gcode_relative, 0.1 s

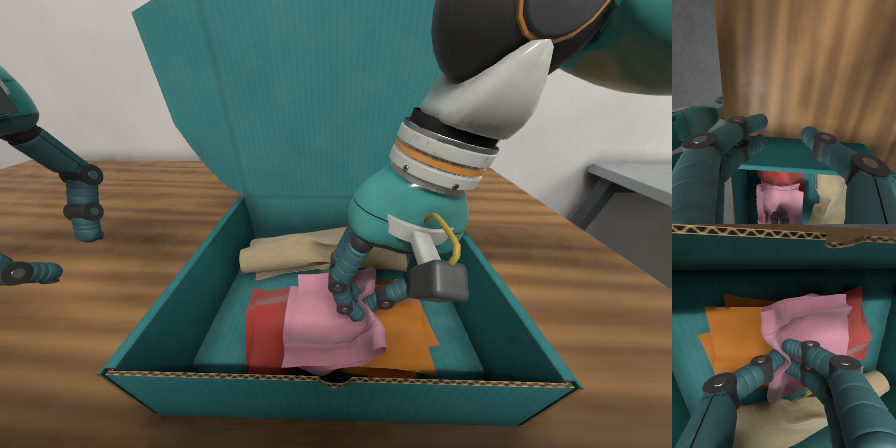R 345 -30 850, 1 23 -97, 2 97 23, 0, tips 0 -8 145, 12 6 146, -12 6 147. L 342 236 930, -1 0 -100, 100 0 -1, 33, tips 0 26 145, 12 -24 147, -12 -24 146. Base. Head 0 35. Camera 196 0 1054, 82 0 -57, 0 -100 0

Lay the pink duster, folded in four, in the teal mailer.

T1 G91 G1 X0.0 Y-2.1 Z-0.6 A-0.9 B0.0 C0.0 S27.5
T1 M100 (thumb) 0.0 -7.6 1.2
T1 M100 (index) 0.0 7.1 0.8
T1 M100 (middle) 0.0 7.2 0.7
T2 G91 G1 X0.0 Y0.0 Z0.0 A0.0 B0.0 C0.0 S32.4
